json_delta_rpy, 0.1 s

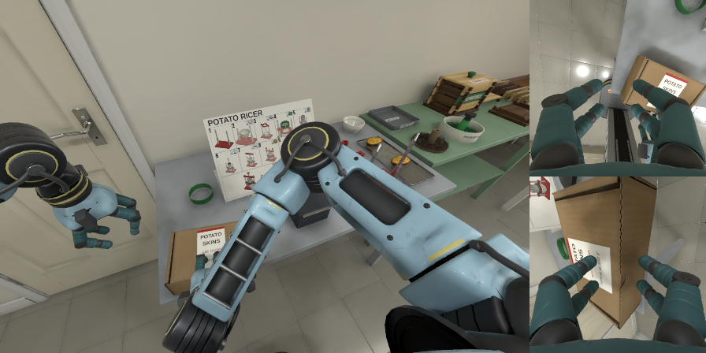R 360 11 83, 63 -11 -76, -75 13 -64, 51, tips 19 -33 131, 19 33 131, -19 34 131, -19 -35 131. L 465 169 220, 10 -5 -99, 19 -98 7, 36, tips 19 26 131, 19 -26 131, -19 -26 131, -19 26 131. Base. Head -22 44. Camera 129 -29 607, 67 -27 -70, -37 -93 0

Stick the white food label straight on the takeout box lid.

{"right": {"grip": 0.46}}
